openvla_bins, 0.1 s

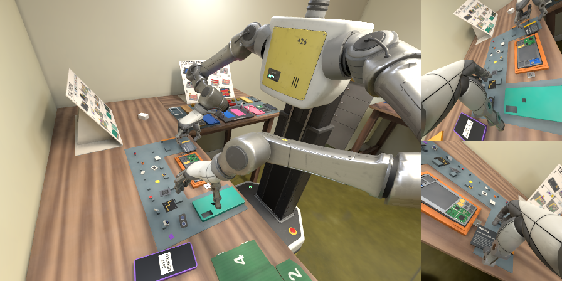R -105 7 886, -10 84 54, -87 19 -45, 37, tips 13 14 127, 16 88 128, 7 47 80, -11 43 71. L -28 155 562, -8 84 54, 86 33 -38, 104, tips 9 10 133, 25 -112 135, 6 -113 135, -11 -113 131. Base. Camera 528, 7 -84 -54

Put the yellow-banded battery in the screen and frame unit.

128 132 131 128 128 128 90 128 128 128 128 128 128 128 128 128 128 128 128 128 128 128 128 128 128 255 128 128 128 128 128 128 128 128 128 128 128 128 128 128 128
